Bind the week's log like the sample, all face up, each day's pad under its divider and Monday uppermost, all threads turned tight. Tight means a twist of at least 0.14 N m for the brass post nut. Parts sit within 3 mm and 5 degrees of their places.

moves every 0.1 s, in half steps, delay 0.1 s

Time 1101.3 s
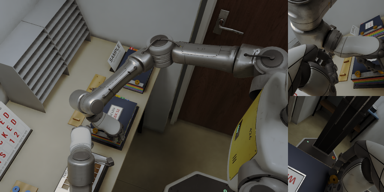C555 R489765385500600500592500462015t516535634i526566635m506566635r489544571e533695439 L467742366495596526520527406000t525432593i524442610m506457569r489459563e493661254

R504496502500552500500t502526489i497487495m500489495r500500497
R504496502499582502500t502525490r500500497e536510565
R504498502499604502500t502525490r500500497 Lt499501509
R504496502499616502500t502525490r500500497
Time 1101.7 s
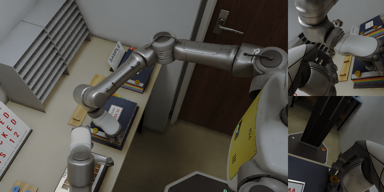C555 R489765385500600501573500432012t516537634i526565635m507566634r489544567e538696448 L467742366495596526520527406000t525432593i524442610m506457569r489459563e493661254

R504496502499620502500t502525490r500501497e571508590 Lt499503510
R502498501499616502500t502525490r500501497 Lt499501507
R502498501497608501500t502525490m499488495r500501497e564520559
R503496499497604503500t502525490e566554538
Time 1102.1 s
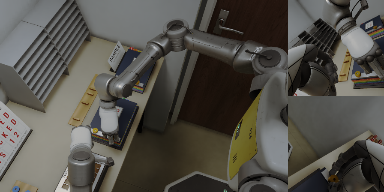C555 R490765385501600502498502400012t516537634i526565635m507566634r489545563e551697466 L467742366495596526520527406000t525431594i524442610m506457569r489459563e493661253

R503496499498606504500t502525490r500501498
R503498497498610504500t502525490
R502498496500616504500t502524490r500502499
R501496498501618503500t502524490
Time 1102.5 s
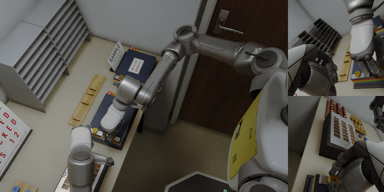C555 R490765385501600500422501438012t516537634i525564635m507566634r489546560e567718467 L467742366495596526520527406000t525431593i524442610m506457569r489459563e493661254

R501496498501620503500t502524490i498488496
R501498498501610503500t502524490
R501496498504590502500t502524490
R503496499504562500500t502524490
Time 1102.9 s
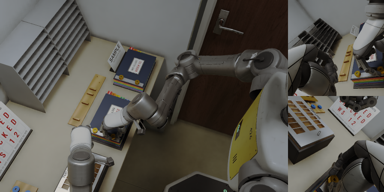C555 R490765385500600499400500507012t516537633i526564635m507566634r489547560e568734454 L467742366495596526520527406000t525431593i524442610m506457569r489459563e493661254

Rt502524491m499489495
R502496501502508501500t501523491
Rt501523491i498489496
Rt501522491
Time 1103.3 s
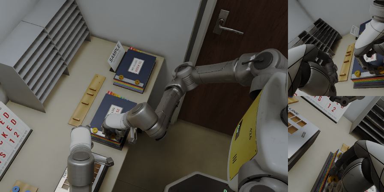C555 R490765385500600500406500534012t516537633i526564635m506566634r489547560e566738445 L467742366495596526520527406000t525431593i524442610m506457569r489459563e493661254

R502496501501498498500t500513496i499494498m500494498 Lt499501507
R502494501500492500500t500501500i500499500m500499500
R502492501500468500500t500499500i500501500m500501500e500476537
R502492501500426500500e507450578
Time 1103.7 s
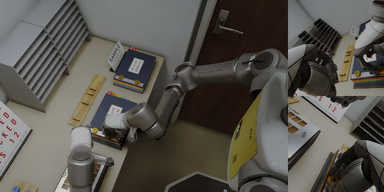C555 R490765385500600500404500529014t516535634i526565635m506567635r489547560e566736448 L467742366495596526520527406000t525432593i524442610m506457569r489459563e493661254

R503494503500392500500t500500499i499501499m500501499e510424602 Lt499501509
R505496504500380500500i500502500
R503496503498380499500t500498499i500503500m500503500
R501498503496380498500t500498500 Lt499502509
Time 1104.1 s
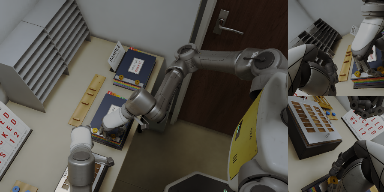C555 R490764385500600502406501465016t516535633i526566635m506568634r489547560e567724463 L467742366495596526520527406000t525431593i524442610m506457569r489459563e493661254

R500496504496384498500i500502500
R498496504496390498500m500499500e437396500
R498496504498394499500t500499500i500502500m500499500r500498504
R501494498499388497500t500499500m501500500r500497507 Lt499503508
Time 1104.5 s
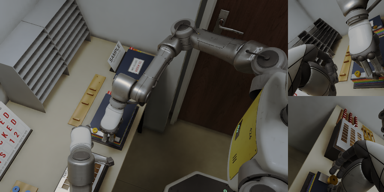C555 R490765385500600502463502407020t516533633i526568635m506570635r489547560e558700470 L467742366495596526520527406000t525431594i524442610m506457569r489459563e493661254

R503494497499380497500t500499501r500497507
R504494495497378497500t500499501r500499506
R503498497499378497500m500501501r500500504
R503500497502384496500r500500503
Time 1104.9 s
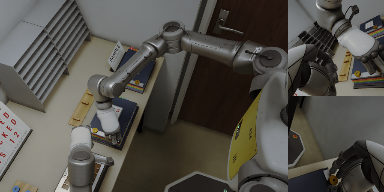C555 R489764385499600500554500416023t515531634i526570635m507570635r489544568e540696452 L467742366495596526520527406000t525432593i524442610m506457569r489459563e493661254

R503502497503398497500e442488398 Lt498504511
R503502499503436499500
Rr500500501 Lt499501510
Lt499501509
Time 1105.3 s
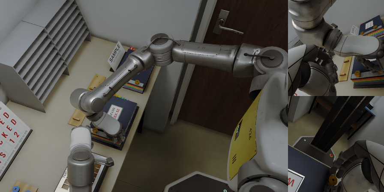C555 R489765385499600500592500461023t515531634i526570635m507571636r489544571e533694440 L467742366495596526520527406000t525432594i524442610m506457569r489459563e493661254

R505498504 Lt499504509
R504498502t500502500m500498500 Lt499502507
Rt501505500i499496500m500494499
hold
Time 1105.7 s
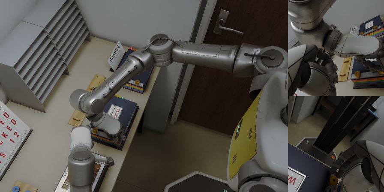C555 R489765385500600500592500461022t515532634i526570635m507570636r489544571e533694440 L467742366495596526520527406000t525431593i524442610m506457569r489459563e493661254

Rt501504500m500495500 Lt499502507
Rt500499500i500496501 Lt498505511
Rt501510497i500497499m500496498r500500499 Lt499502510
Rt502521493i499492497m499492496r500500497 Lt499503510
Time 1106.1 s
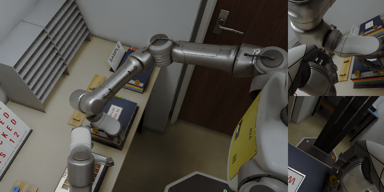C555 R489765385500600500592500461016t516534635i525566635m507565636r489544571e533694440 L467742366495596526520527406000t525431593i524442609m506457569r489459563e493661254

Rt502522493 Lt499501507
R504498502500504500500t502519494i499494498r500500497
R504498500500526500500t502521492i498492497m500492496r500500497
R506498500500552500500t502523491i498490496m500491495r500500497
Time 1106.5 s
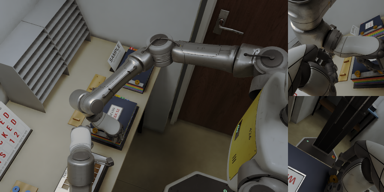C555 R489765385500600500592500460012t516536634i526565635m506564635r489544568e533694440 L467742366495596526520527406000t525431593i524442609m506457569r489459563e493661254

R506498502500584500500t502525490i498489496m500490495r500500497e536510565
R506498502500608500500t502525490r500501497
R506498502497618501500t502525490r500501497
R506498502497620501500t502525490r500501497e572504593 Lt499502508
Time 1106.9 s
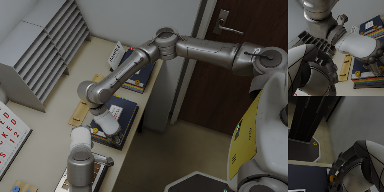C555 R489765385500600502548502412011t516537634i526565635m506564634r489544564e544696458 L467742366495596526520527406000t525432593i524442610m506457569r489459563e493661253

R504498502499616502500t502525490r500501497
R504498500499608502500t502524491e567528558 Lt499502511
R506498496497606503500t501523491r500501499e583600530
R505498498497610503500t501522491e584632502 Lt498504511
